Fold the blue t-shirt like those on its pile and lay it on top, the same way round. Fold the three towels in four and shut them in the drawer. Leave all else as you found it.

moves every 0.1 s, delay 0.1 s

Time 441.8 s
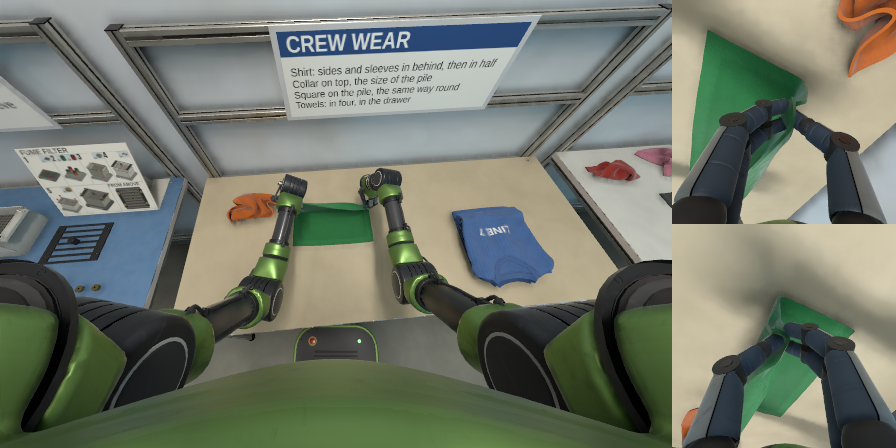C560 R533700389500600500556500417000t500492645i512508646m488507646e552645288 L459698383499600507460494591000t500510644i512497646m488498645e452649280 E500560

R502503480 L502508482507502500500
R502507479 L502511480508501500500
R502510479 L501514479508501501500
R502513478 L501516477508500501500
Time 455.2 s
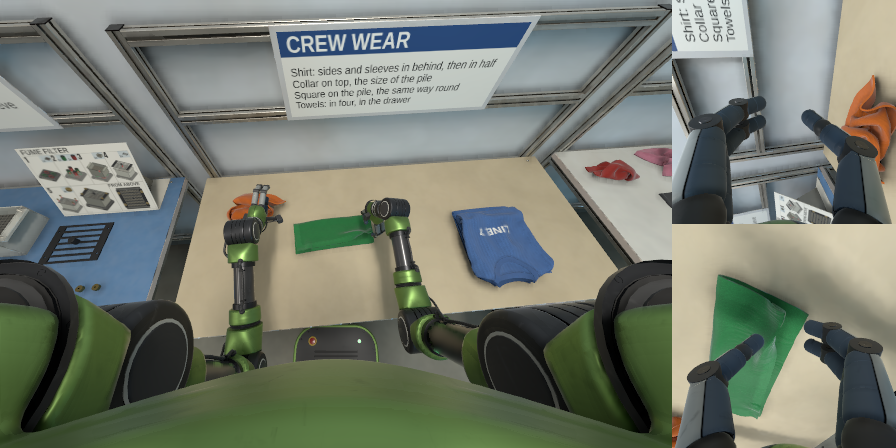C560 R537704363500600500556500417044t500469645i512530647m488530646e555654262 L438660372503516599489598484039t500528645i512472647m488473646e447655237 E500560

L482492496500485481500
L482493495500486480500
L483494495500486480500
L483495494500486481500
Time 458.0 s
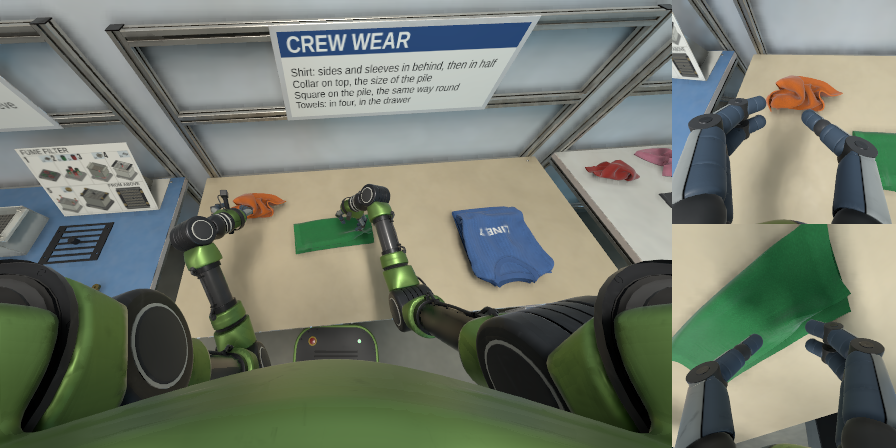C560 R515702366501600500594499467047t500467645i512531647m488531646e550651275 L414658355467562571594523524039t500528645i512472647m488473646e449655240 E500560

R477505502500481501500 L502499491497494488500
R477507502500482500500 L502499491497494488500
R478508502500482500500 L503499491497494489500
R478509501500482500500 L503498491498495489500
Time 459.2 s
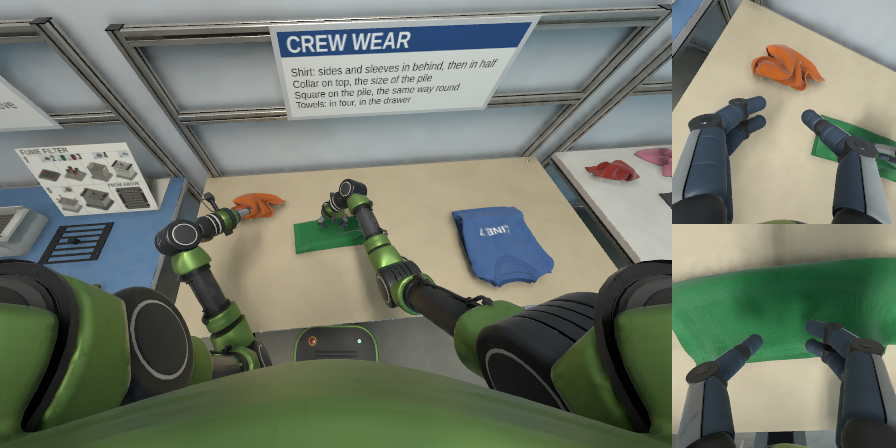C560 R498709367500600500599500515047t500467645i512531647m488531646e542644288 L417657347483578560591490539039t500528645i512472647m488473646e449655240 E500560

hold
L501499499
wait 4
R501499499
hold
hold
R501505499
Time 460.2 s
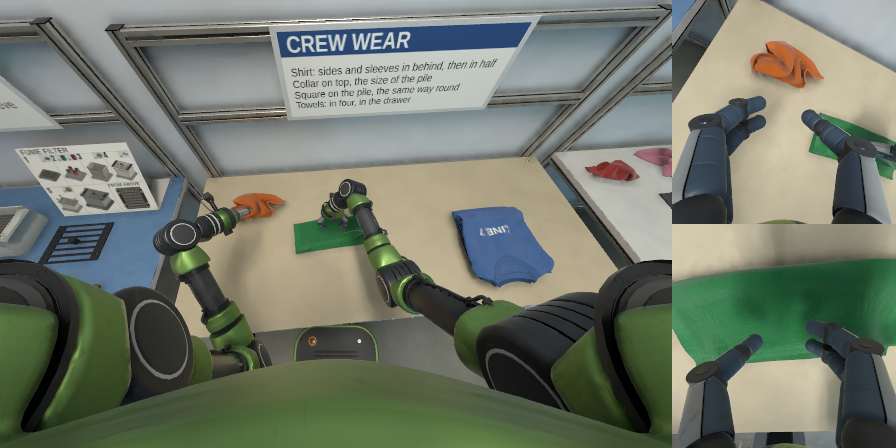C560 R498709368500600500599500515047t500467645i512531647m488531646e542644288 L417657347484579559591489540039t500528645i512472647m488473646e449656241 E500560

R502511499
R502517499500499500500
R502519499
R502520498
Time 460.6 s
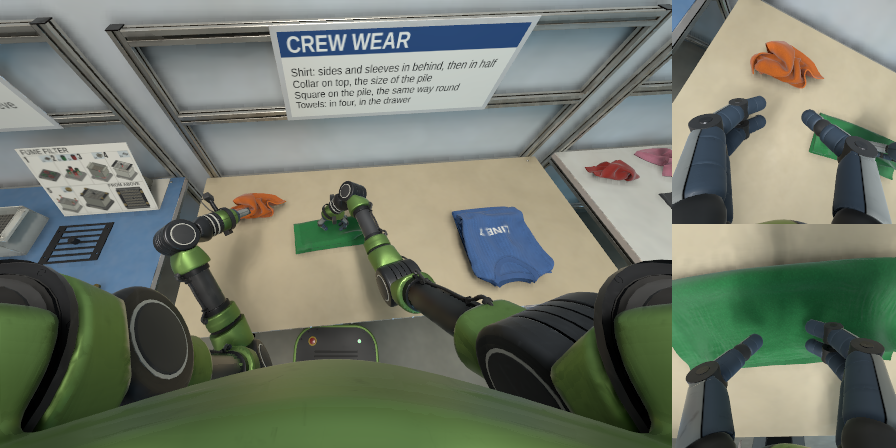C560 R498713368500600500599500516047t500467645i512531647m488531646e542644289 L417657347484579559591489540039t500528645i512472647m488473646e449656241 E500560

R501518498
R501512498
hold
hold
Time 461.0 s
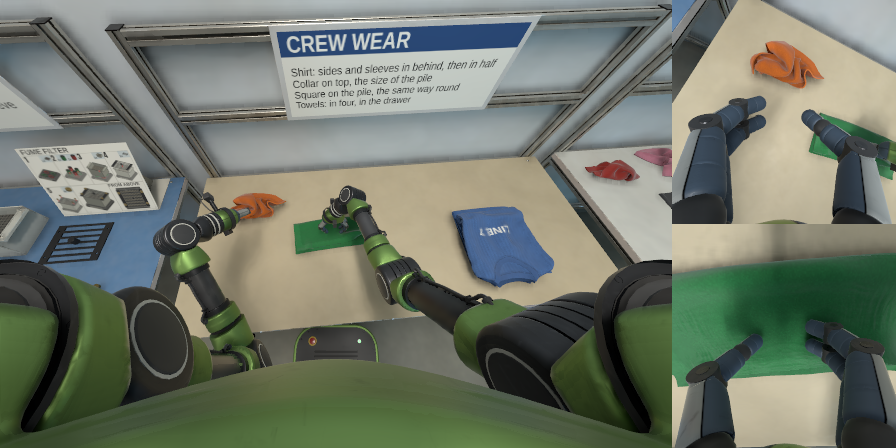C560 R498719367500600500599500516047t500467645i512531647m488531646e542643290 L417657346484579559591489540039t500528645i512472647m488473646e449656241 E500560

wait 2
R501501499
R501502499
R501503499
R500503499
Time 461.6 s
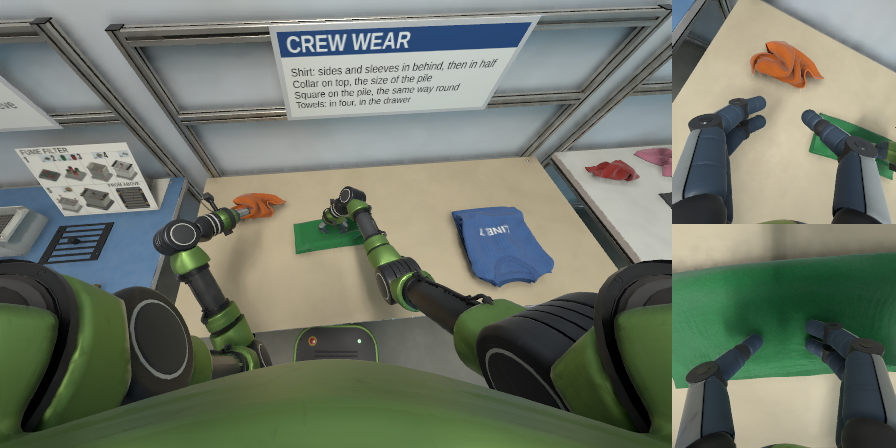C560 R498719367500600500599500516047t500467645i512531647m488531646e542643290 L417657346484579559591489540039t500528645i512472647m488473646e449656241 E500560

R500503499
R500503499
hold
Rt500499501m500501501
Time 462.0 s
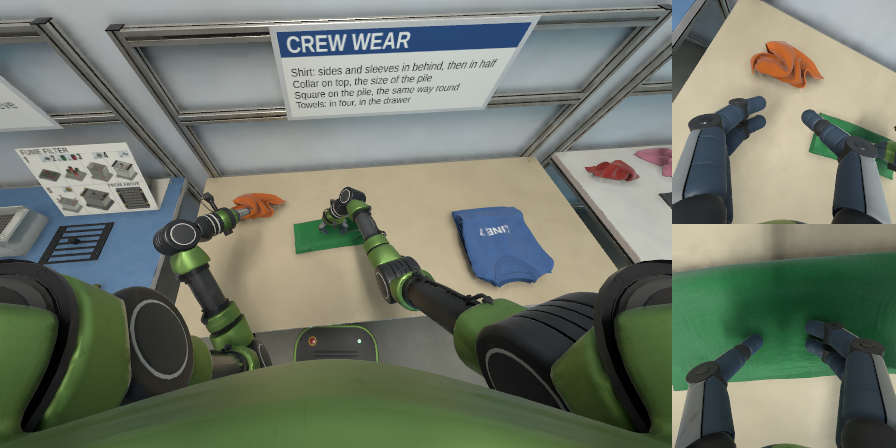C560 R498720367500600500599500516047t500468645i512532646m488531646e542643291 L417657347484579559591489540039t500528645i512472647m488473646e449656241 E500560

hold
R501502499
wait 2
Rt500505500i500496500m500495500
hold
Rt500505500i500495500m500495500
Rt500506500i500495500m500495500
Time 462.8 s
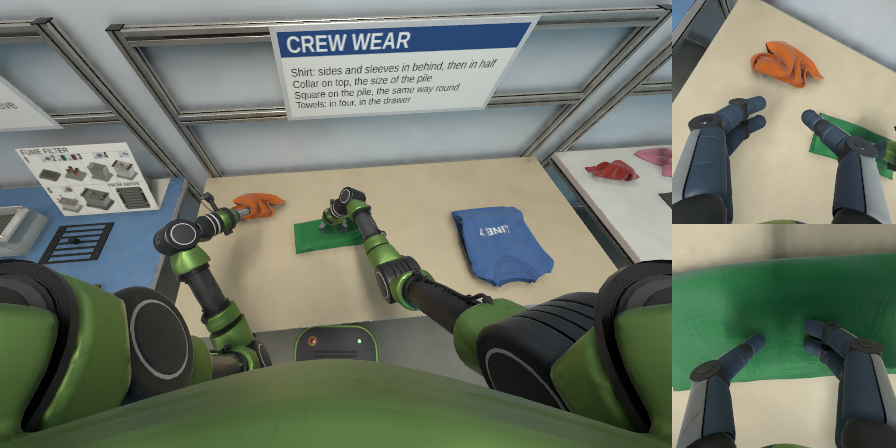C560 R498720368500600500599500516041t500470646i512529646m488529647e542643291 L417657347484579559591489540039t500528645i512472647m488473646e449656241 E500560

Rt500506500m500495500
Rt500506500i500495500m500495500
Rt500506500m500495500
Rt500506500i500496500m500495500
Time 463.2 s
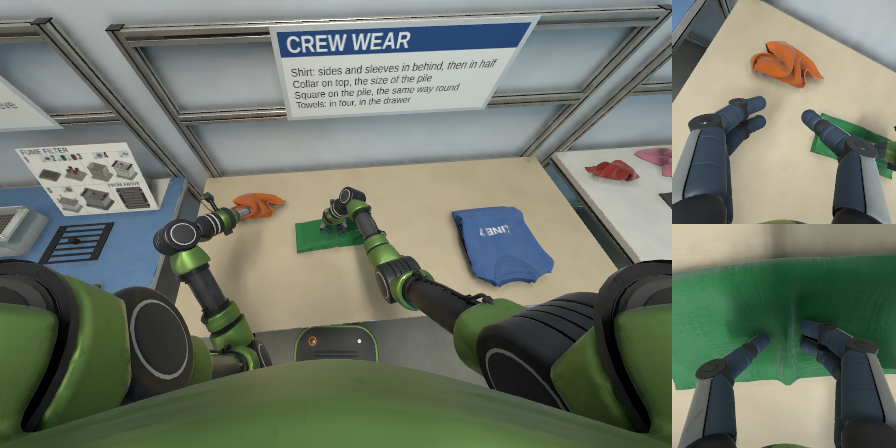C560 R498720368500600500599500516031t500476646i512525646m488524647e542643291 L417657347484579559591489540039t500528645i512472647m488473646e449656241 E500560

Rt500506500i500496500m500495500
Rt500506500i500496501m500495500
Rt500506500i500496501m500495500
Rt500506500i500495500m500495500
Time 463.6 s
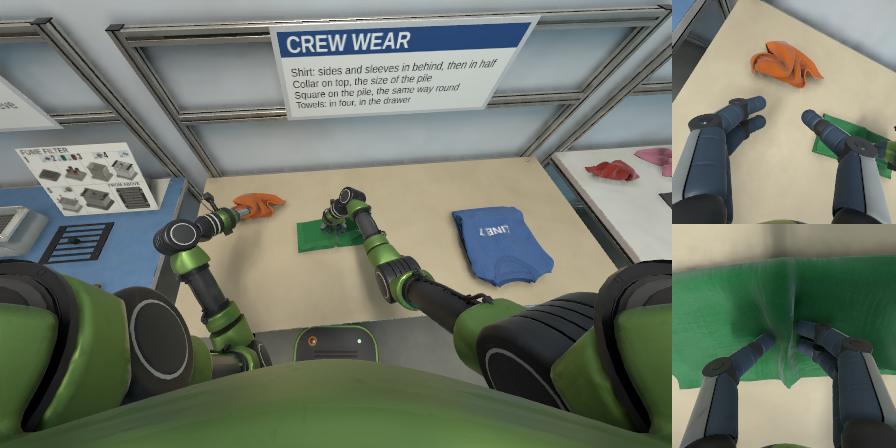C560 R498720368500600500599500516021t500483646i512521647m488520647e542643291 L417657347484579559591489540039t500528645i512472647m488473646e449656241 E500560

Rt500506500i500494500m500495500
Rt500507500i500494500m500494500
Rt500507499i500494500m500494500
Rt500502499i500494500m500493500
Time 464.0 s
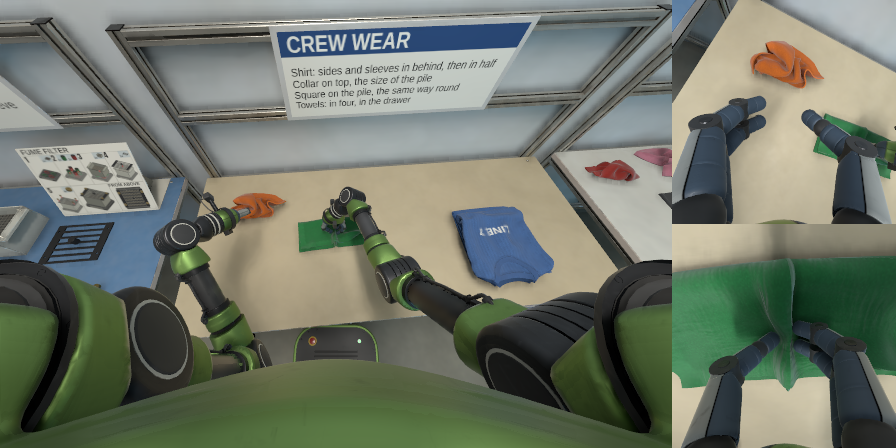C560 R498720368500600500599500516013t500487647i512517647m488517647e542643291 L417657347484579559591489540039t500528645i512472647m488473646e449656241 E500560

Ri500493499m500497499
Rt500511496i500492497m500492497
R500502498t500525488i500483492m500482492
Rt500535479i500474487m500474487
Rt500535476i500473486m500472486
R501502498t500532478
